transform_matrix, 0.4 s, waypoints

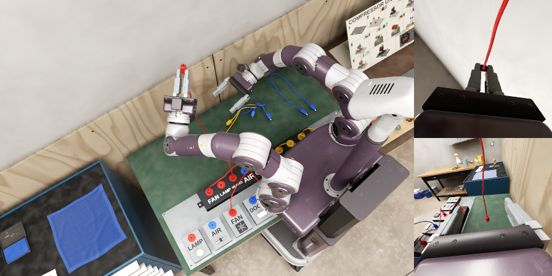R 470 69 274, 1 98 -21, 100 -1 1, 94. L 470 205 625, 58 -69 42, 77 64 -1, 15. Base. Camera -119 465 1554, 37 -17 -91, -64 -76 -12
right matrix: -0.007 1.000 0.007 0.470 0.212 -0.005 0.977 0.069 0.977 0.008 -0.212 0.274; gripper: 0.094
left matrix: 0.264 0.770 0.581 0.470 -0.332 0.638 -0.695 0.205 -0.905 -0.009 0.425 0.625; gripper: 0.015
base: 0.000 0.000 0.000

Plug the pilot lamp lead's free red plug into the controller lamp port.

right matrix: -0.005 1.000 0.013 0.469 0.268 -0.011 0.963 0.151 0.963 0.008 -0.268 0.158
left matrix: 0.265 0.770 0.580 0.470 -0.333 0.638 -0.695 0.205 -0.905 -0.009 0.425 0.624; gripper: 0.000
